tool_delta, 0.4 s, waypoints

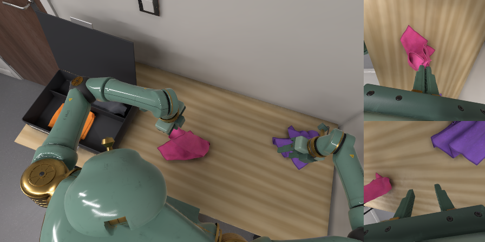R 411 877 271, -35 92 14, 89 38 -26, 45. L -7 811 352, 16 98 9, 49 -16 86, 2. Base. Camera 1838, 2 91 41, 100 -2 0

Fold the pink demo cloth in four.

R494462503518501502500 L482520448492496509499 B500500500
